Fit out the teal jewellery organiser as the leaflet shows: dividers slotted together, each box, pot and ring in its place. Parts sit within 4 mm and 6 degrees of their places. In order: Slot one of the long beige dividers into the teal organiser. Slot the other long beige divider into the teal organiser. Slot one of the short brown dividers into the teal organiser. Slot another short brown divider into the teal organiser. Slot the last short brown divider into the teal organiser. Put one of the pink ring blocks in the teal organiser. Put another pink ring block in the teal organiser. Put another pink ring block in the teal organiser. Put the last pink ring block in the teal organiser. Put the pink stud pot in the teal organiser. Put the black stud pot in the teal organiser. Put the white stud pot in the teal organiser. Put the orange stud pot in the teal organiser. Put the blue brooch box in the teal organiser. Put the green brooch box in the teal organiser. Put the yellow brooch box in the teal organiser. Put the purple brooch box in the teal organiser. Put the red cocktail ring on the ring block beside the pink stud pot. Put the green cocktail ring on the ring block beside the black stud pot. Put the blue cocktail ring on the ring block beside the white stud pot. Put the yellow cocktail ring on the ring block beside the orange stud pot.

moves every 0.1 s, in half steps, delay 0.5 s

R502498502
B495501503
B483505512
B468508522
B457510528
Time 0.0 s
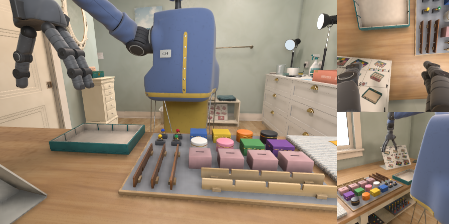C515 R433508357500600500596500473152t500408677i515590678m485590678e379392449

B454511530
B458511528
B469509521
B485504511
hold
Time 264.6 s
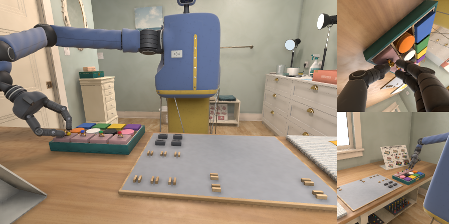C515 R403557409572570503551445567012t500482676i515516678m485516678e337458515

R502502500
Rt500490503
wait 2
R502500502
R502498502t500491503
R502498502t500492502
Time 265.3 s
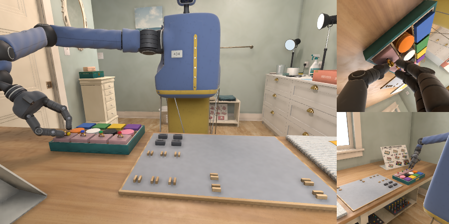C515 R403556409572570503551445567013t500481677i515516678m485516678e337458515

R502498502
R502498502t500493502
R502498504t500494502
Rt500495501
R502500504t500497501
R502500504
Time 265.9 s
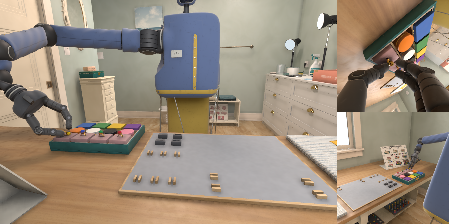C515 R403556409572570503551445567014t500479677i515516678m485516678e337458516

R502500506t500498501
Rt500499501
Rt500499500
Rt500499500
R504498504t500499500
Rt500500501
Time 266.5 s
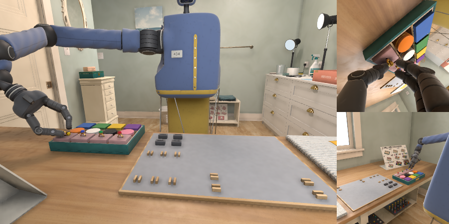C515 R403556410572570502551445567015t500479678i515516678m485516678e337458516

R502498504t500501500
hold
hold
hold
Rt500501500
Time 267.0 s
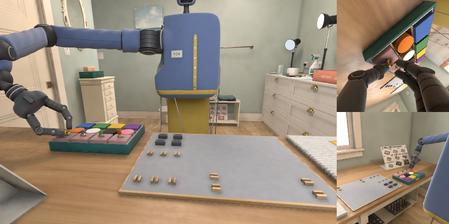C515 R403556410572570502551445567014t500480677i515516678m485516678e337458517

hold
R502494500
R502492500
R502490502
hold
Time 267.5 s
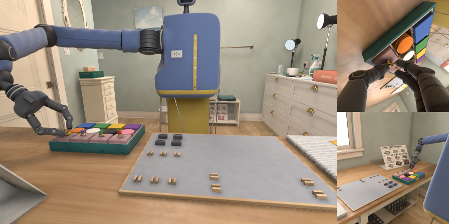C515 R403556410572570503551445567013t500481677i515516678m485516678e337458517

hold
R502496504
hold
R502498504
hold
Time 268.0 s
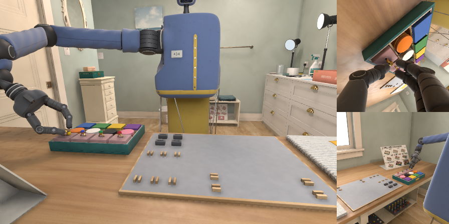C515 R403555410572570503551445567012t500482677i515516678m485516678e337457517

hold
R504498502
R504500504
hold
hold
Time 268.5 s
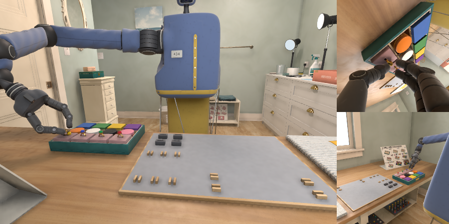C515 R403555411572570503551445567012t500482677i515516678m485516678e337458517

hold
hold
hold
R502492500
R502488498
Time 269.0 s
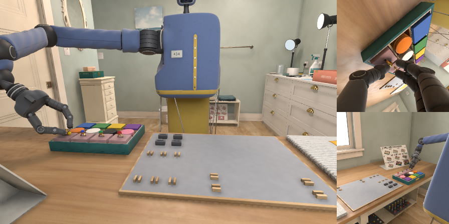C515 R403556411572570503551445567012t500482677i515516678m485516678e337458518

R502488496
R504488494t500505500i500495500m500497501
R504488494t500506500i500494500m500496501
R502488496t500506500i500494500m500495500
Rt500506500i500494500m500494500
Ri500495500m500494500
R502500502t500503499i500497499m500497499
R502502500t500504498i500496498m500496498
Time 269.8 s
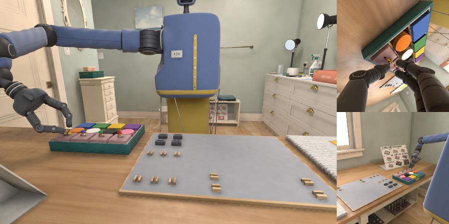C515 R403553410572570503551445567008t500484677i515514679m485515678e337457516

R502504500t500503499i500497499m500498499
R502504502t500503499i500497499m500498499
Rm500498500
hold
hold
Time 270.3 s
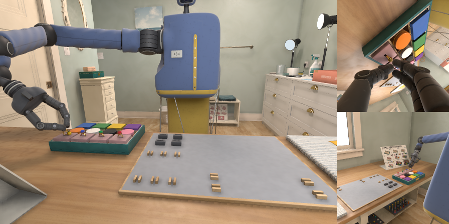C515 R403553409572570503551445567000t500492677i515507678m485508678e337457516

hold
hold
hold
hold
hold
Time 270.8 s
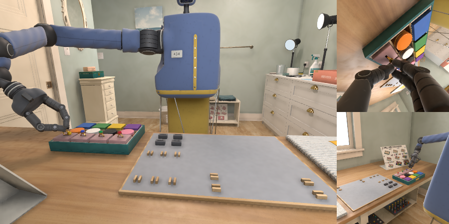C515 R403554409572570503551445566000t500493676i515507678m485507678e337457516

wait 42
R504488502500500504500e504490494
R504480502498498508500e504482494
R508478502499494516500t500501500i500499500m500500499
R508482504497492524500
R510486503498490532500t500495500i500505500m500506500
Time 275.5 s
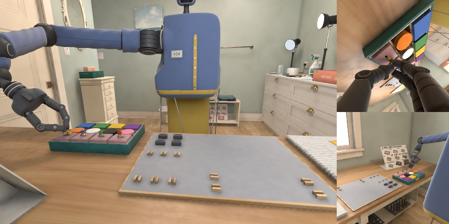C515 R403554409572570503551445566000t500493676i515507678m485507678e337457516

R510488503498490536500t500486500i500516500m500513500
R512488501496490536500t500477500i500522500m500520501
R512490501494490536500t500481500i500519500m500518500
R512490503494488536500t500488500m500512500e520462463
R512492503494488536500
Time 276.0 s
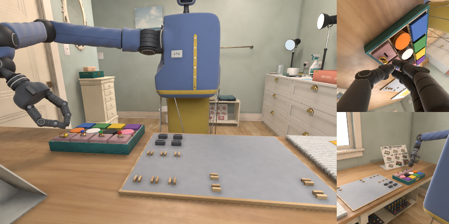C515 R404550409558581505556456570000t500492676i515507678m485508677e339451513

R514492503494490536500
R512494505494490534500
R510494505494490530500
R508494504493492524500
R506494502495496516500
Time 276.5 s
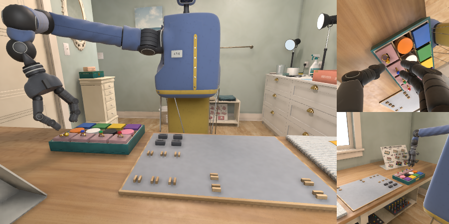C515 R405549410527596505560479578039t500468677i515530678m485530678e343441505

R506496502497498510500
hold
R504496502500500504500
R502496502
hold
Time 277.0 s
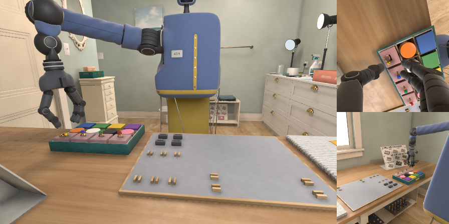C515 R407548410502600500557498582040t500468677i515530678m485530678e347435497

hold
hold
hold
Rt500497501i500503501m500503501
Rt500483505i500517505m500517505
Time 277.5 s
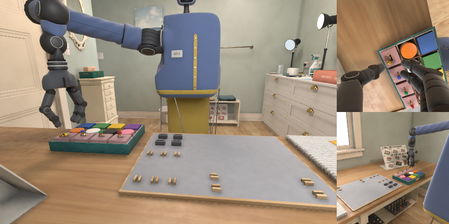C515 R407548410499600500556500583040t500468677i515530678m485530678e348434496

Rt500466506i500533505m500535505
Rt500450500i500549500m500551500
Rt500460496i500544495
Rt500475494m500525495
Rm500511497
Rt500495498
Rm500502499
Rt500508499i500492500m500492499
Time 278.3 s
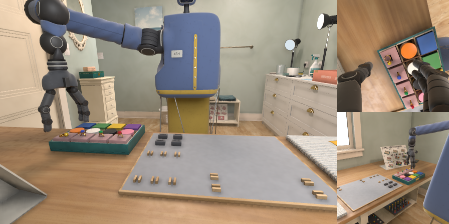C515 R407548410499600500556500583138t500419680i515579681m485580682e348434496

Rt500512500i500488500m500488499
Rt500512500i500488500m500490500
Rt500509500i500489500m500489500
Rt500507500i500489500m500488500
Rt500506500i500489500m500489500
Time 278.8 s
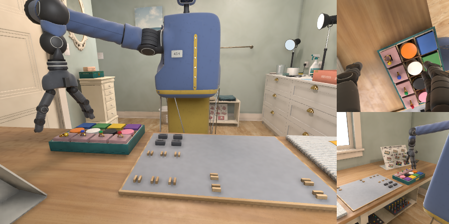C515 R407548410499600500556500583152t500411677i515588678m485588679e348434496

Rt500506500i500489500m500489500
Rt500506500i500489500m500489500
Rt500507500i500489500m500489500
Rt500508500i500489500m500489500
Rt500509500i500489500m500489500
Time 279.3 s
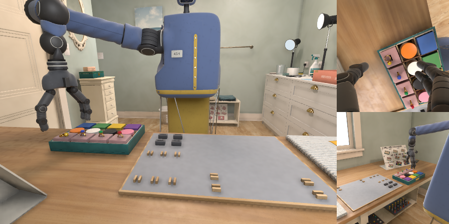C515 R407548410499600500556500583119t500427677i515569678m485568678e348434496

Rt500509499i500488495m500488495
Rt500509499i500488490m500488490
Rt500509500i500487484m500487484
Rt500509499i500489487m500489487
Rt500512491i500490492m500490492
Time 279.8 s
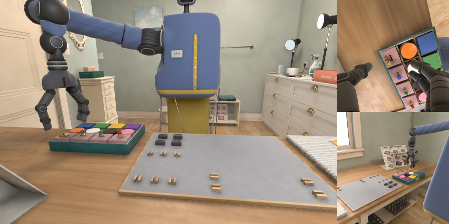C515 R407548410499600500556500583091t500438677i515552678m485552678e348434496

Rt500512487i500490497m500490497
Rt500512485i500494499m500494499
Rt500511490i500494500m500495500
Rt500508495i500495500m500495500
Rt500506499i500495500m500495500
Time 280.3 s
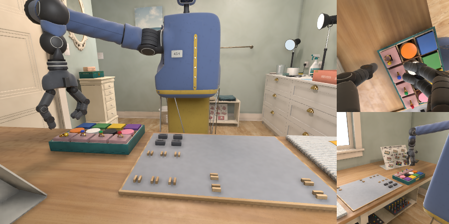C515 R407548410499600500556500583056t500453674i515532661m485532661e348434496

Rt500505500
Rt500506500
Rt500503499i500499499m500499499
Rt500506497i500496498m500496498
Rt500500499i500499500m500499500
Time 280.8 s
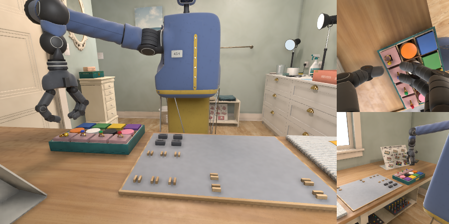C515 R407548410499600500556500583030t500470659i515522660m485523660e348434496

Rt500503499i500498499m500497499
Rt500501502i500502501m500502501
hold
hold
hold
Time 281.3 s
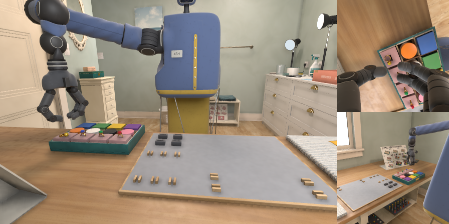C515 R407548410499600500556500583019t500477657i515519659m485519659e348434496

hold
R504510496500500496500e498508500
R504526492500500494500e496514500
R503534488498502492500e494524500
R503534488497502490500e492530502
R504528492498502492500e494524502
R504520496498502494500
R504510496
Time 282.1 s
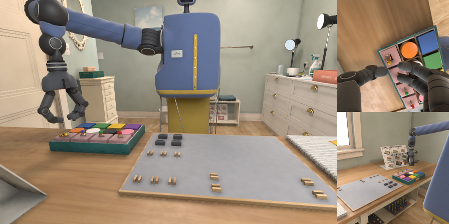C515 R407551409502600500556499583020t500478659i515521660m485521660e348435495

R502504498
R502502500500500498500
hold
hold
hold
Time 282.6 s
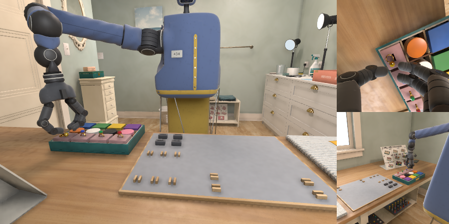C515 R408559406508600499558496582020t500478659i515521660m485521660e347440495

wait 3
R504500502
R504504502
R502506502
R502504502
R502502502
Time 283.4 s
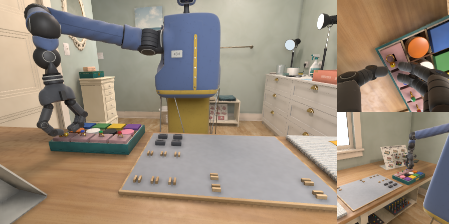C515 R408559406509600499557496582020t500478659i515521660m485521660e347440496

R502502502
R502504502
R502504502
R502502502
R502500502
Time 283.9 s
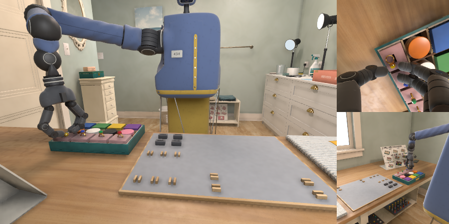C515 R408561406509600499557496582020t500478659i515521660m485521660e347441495

R502500502
R502502502
R502502502
R502496502
hold
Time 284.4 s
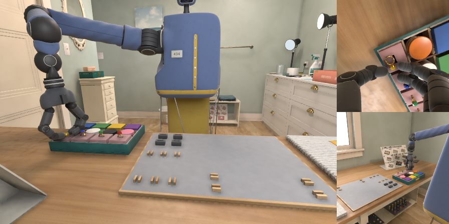C515 R408563406509600499557496582020t500478659i515521660m485521660e347442495

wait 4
Rt500505500i500496500m500496500
Ri500495500m500495500
Rt500505500i500495500m500495500
Rt500504500i500495500m500495500
Rt500503500i500495500m500495500
Rt500503500i500499500m500495500
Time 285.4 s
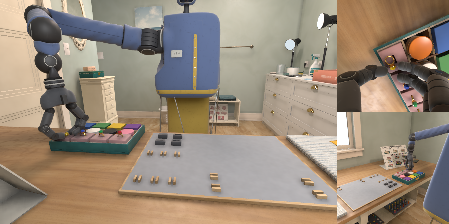C515 R408563406509600499557496582020t500478659i515521660m485521660e347442495

Rt500498500i500501500m500495500
Rm500495500
Rt500501499i500499500m500500499
Rt500504498i500497499m500500499
hold
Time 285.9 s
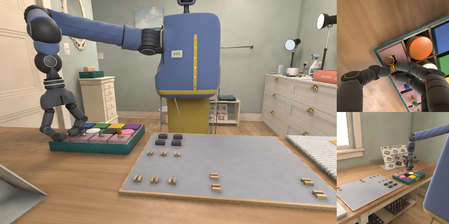C515 R408563406509600499557496582007t500484659i515514660m485513660e347442495

hold
Ri500497499
hold
hold
R502484502t500502500
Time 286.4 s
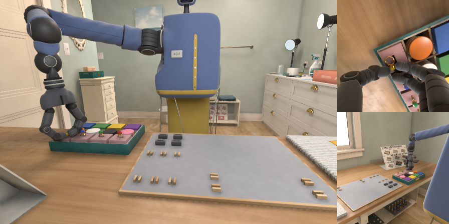C515 R408563406509600499557496582005t500485658i515515660m485509659e347442495

R502468502
R502462502
R502460500
R502460500
R504462502
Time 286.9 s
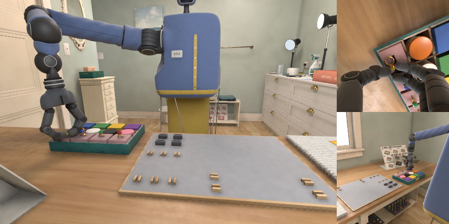C515 R408563406509600499557496582004t500485658i515514660m485509659e347442495

R510466503500494502500
R520470505500484502500e508484492
R536480506500468500500e513484481
R549492509500454500500e516486473
R555496511500448500500e520486469
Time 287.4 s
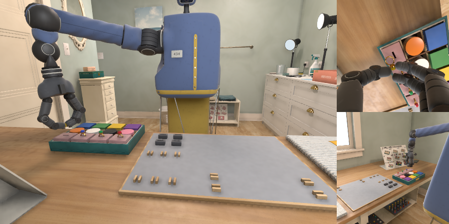C515 R408553406509600499558496582004t500486659i515515660m485509659e346439497

R559496511500446500500
R559496511500446500500
R559496509500446500500
R559498511500446500500e526486462
R559498511500446500500e528482462
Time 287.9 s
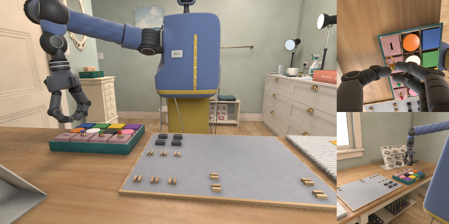C515 R418548408508600501528496596004t500486659i515515660m485509659e350433492

R559496511500446500500e528486462
R559496511500446498500e530488462
R559496511500446498500
R559496511500446500500i500496498m500499500
R559498511500448500500
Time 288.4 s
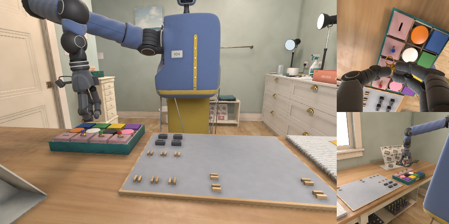C515 R434548410506600505476496597004t500486659i515515660m485509659e358429481

R557498511500448500500e538486462
R557498511500446500500e540482462
R559496511500446500500e542484461
R561496512500446500500e542488461
R559498513500446500500e542488463
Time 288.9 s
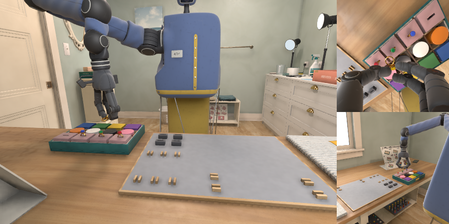C515 R449548412503600508431496572004t500485659i515514660m485509659e367424469

R557498511500448498500e544488465
R559496511500448498500
R559496511500446500500
R559498513500446500500
R559498511500448500500
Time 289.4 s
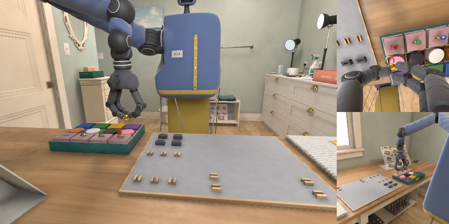C515 R465548415498600508404496527003t500485659i515514660m485509659e380419458

R559496511500448500500e552486469
R559496513500446498500e554484473
R557498513500446498500
R557498513500446500500
R557498511500446500500
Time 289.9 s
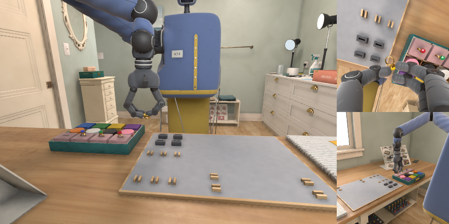C515 R479548417495600507402496482003t500485659i515514660m485509659e392415450

R557498511500450500500
R551500511500456498500
R532512506500472498500
R512526503500488500500
R504534502e509520485
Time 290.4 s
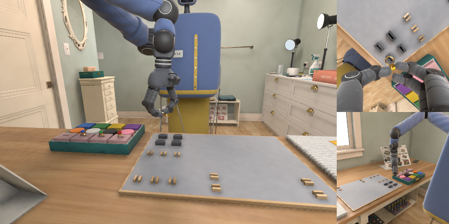C515 R496548420492600503428497431003t500485659i515514660m485509659e410410440

R502534502
R502532502
R502532502
R502530502
R502528502
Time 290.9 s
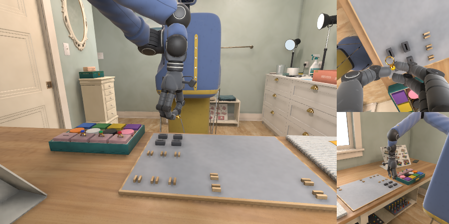C515 R503552421492600502445497416003t500485659i515514660m485509659e418412435

R502520502
R502512502
R502506502
R502502502498498500500
hold
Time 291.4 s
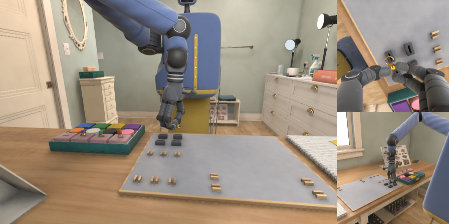C515 R503563421492600502445497416003t500485659i515514660m485509659e420419431

hold
hold
hold
hold
R500500502
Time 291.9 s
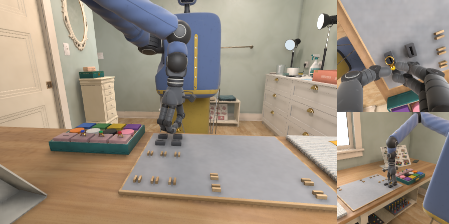C515 R503565421492600501446496416003t500485659i515514660m485509659e420421430

R498504502
R500506502
R502504500
R502504500
R502504502
R502504502
R500504502
R500504502
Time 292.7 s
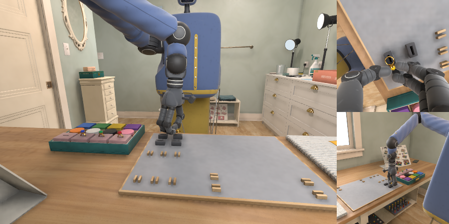C515 R503566421492600501446497416003t500485659i515514660m485509659e420422430

R502502500
R504502500
R502502502
R502498502
hold
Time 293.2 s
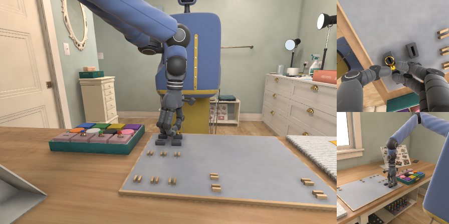C515 R503568421492600501446497416003t500485659i515514660m485509659e420423430

hold
hold
hold
hold
Ri500497499
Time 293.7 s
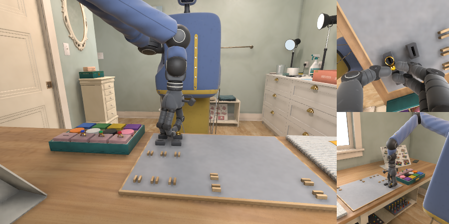C515 R503568421492600501446496416003t500486659i515514660m485509659e420424429

R502498502500500502500t500501500i500499500
Rt500499500i500501500m500501500
R502496502t500498500i500502500m500503500
R502488502t500496500i500503500m500504500
R502480502500502500500t500495500i500504499m500505500
R502476500500514500500t500489500i500511500m500514501
R502478500500528500500t500491500i500508500
R502482502500536500500
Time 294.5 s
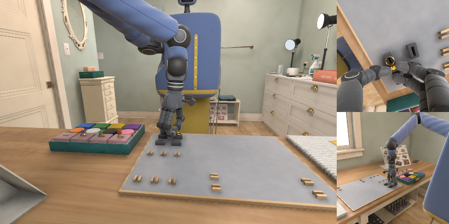C515 R503568421491600501446496416005t500485659i515515660m485509659e420423429

R504486502500542500500m500504500
R504488500500548498500m500502500
R502488500498552498500e478506507
R502488500498552500500
R504488502500552500500
